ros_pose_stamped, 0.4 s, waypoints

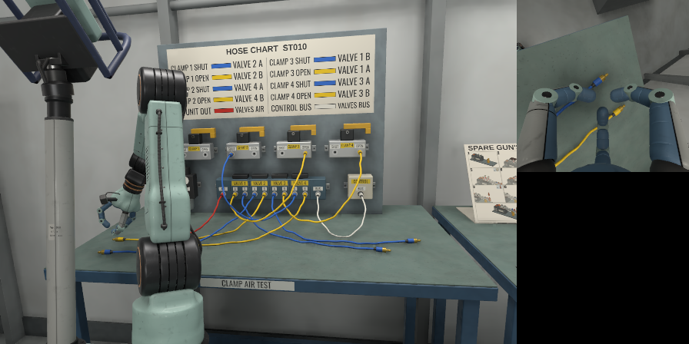R 294 330 82, -8 50 -86, 79 56 25, 24, tips 0 -20 133, 17 10 133, -18 10 132. Base. Camera -699 -310 463, 97 16 -19, 15 -99 -4
pose: {position: {x: 0.2939, y: 0.3301, z: 0.0819}, orientation: {x: -0.416, y: -0.870, z: -0.217, w: 0.149}}
gripper: {position: 0.0242}
thumb: {thumb_x: 0.0000, thumb_y: -0.0198, thumb_z: 0.1327}
index: {index_x: 0.0175, index_y: 0.0103, index_z: 0.1327}
middle: {middle_x: -0.0176, middle_y: 0.0099, middle_z: 0.1324}
base: {forward: 0.0000, left: 0.0000, turn_left: 0.000}

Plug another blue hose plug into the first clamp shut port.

pose: {position: {x: 0.2937, y: 0.3398, z: 0.0212}, orientation: {x: -0.419, y: -0.869, z: -0.217, w: 0.147}}
gripper: {position: 0.0247}
index: {index_x: 0.0176, index_y: 0.0104, index_z: 0.1326}
middle: {middle_x: -0.0178, middle_y: 0.0098, middle_z: 0.1324}
base: {forward: -0.0001, left: 0.0000, turn_left: 0.000}
